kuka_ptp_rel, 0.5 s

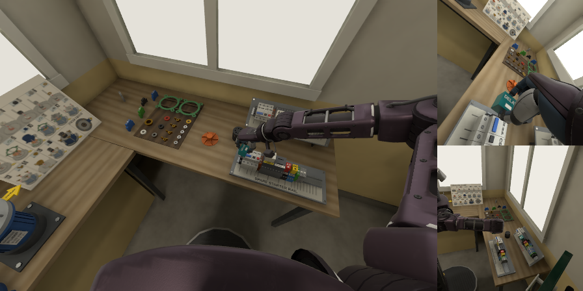R joints 97 41 -127 110 77 -21 10, 456 -64 160, 0 1 -100, 44 90 0, 17, tips 13 18 104, 13 56 106, 6 38 53, -8 35 47, -18 35 43. Torso joints 716. Base. Camera 122 4 665, 56 5 -83, 8 -100 0

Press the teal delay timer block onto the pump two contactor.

PTP_REL {A1 -8.48, A2 9.64, A3 11.25, A4 7.59, A5 -24.55, A6 -14.86, A7 30.39}
GRIP(1.3)
SET_torso({t1 1.2})
